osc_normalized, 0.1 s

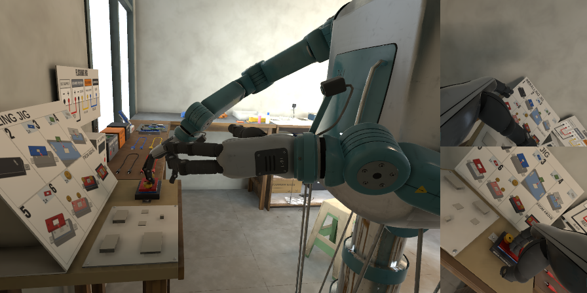R 515 -256 44, 1 -1 -100, 99 13 1, 42, tips 15 20 124, 22 76 126, 6 77 126. L 382 102 258, 60 -80 -1, -78 -59 21, 96, tips 15 12 123, 21 -106 124, 4 -106 125. Camera 374 493 347, -4 -97 -25, -100 2 6

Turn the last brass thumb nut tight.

[0.026, 0.070, -0.003, 0.000, 0.000, 0.001, 0.19, 0.000, 0.000, 0.000, 0.000, 0.000, 0.000, 0.000, 0.000, 0.000, 0.000, 0.002, 0.000, 0.000, 0.000, 0.001, -1.00, 0.000, 0.000, 0.000, 0.000, 0.000, 0.000, 0.000, 0.000, 0.000]
